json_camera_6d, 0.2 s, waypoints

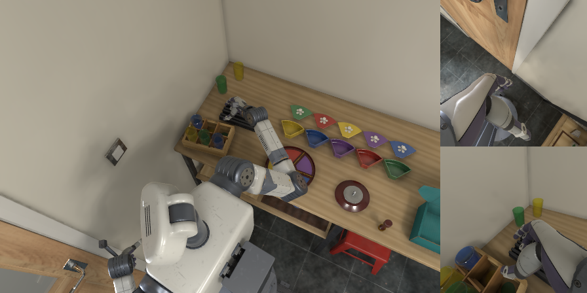R 29 -167 1534, -63 29 72, 10 -89 44, 44, tips 15 6 124, 15 88 126, 7 43 74, -10 41 66, -22 39 60. L -342 412 1336, 35 -29 89, 59 -67 -45, 96, tips 15 12 123, 21 -106 124, 4 -106 125, -13 -107 122, -28 -104 102. Base. Camera 1430, -10 -45 -89
{"right": {"position": [0.029, -0.167, 1.534], "rotation": [-0.772, -0.348, -0.532, 0.096, -0.891, 0.444], "gripper": 0.044, "thumb": [0.015, 0.006, 0.124], "index": [0.015, 0.088, 0.126], "middle": [0.007, 0.043, 0.074], "ring": [-0.010, 0.041, 0.066], "little": [-0.022, 0.039, 0.060]}, "left": {"position": [-0.342, 0.412, 1.336], "rotation": [-0.728, -0.682, 0.070, 0.588, -0.674, -0.448], "gripper": 0.096, "thumb": [0.015, 0.012, 0.123], "index": [0.021, -0.106, 0.124], "middle": [0.004, -0.106, 0.125], "ring": [-0.013, -0.107, 0.122], "little": [-0.028, -0.104, 0.102]}, "base": [0.000, 0.000, 0.000]}

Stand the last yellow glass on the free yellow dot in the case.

{"right": {"position": [0.047, -0.215, 1.557], "rotation": [-0.759, -0.422, -0.496, 0.213, -0.880, 0.424], "gripper": 0.044, "thumb": [0.015, 0.006, 0.124], "index": [0.015, 0.088, 0.126], "middle": [0.007, 0.044, 0.073], "ring": [-0.010, 0.041, 0.066], "little": [-0.021, 0.040, 0.059]}, "left": {"position": [-0.342, 0.412, 1.336], "rotation": [-0.728, -0.682, 0.070, 0.588, -0.674, -0.448], "gripper": 0.096, "thumb": [0.015, 0.012, 0.123], "index": [0.021, -0.106, 0.124], "middle": [0.004, -0.106, 0.125], "ring": [-0.013, -0.107, 0.122], "little": [-0.028, -0.104, 0.102]}, "base": [0.000, 0.000, 0.000]}
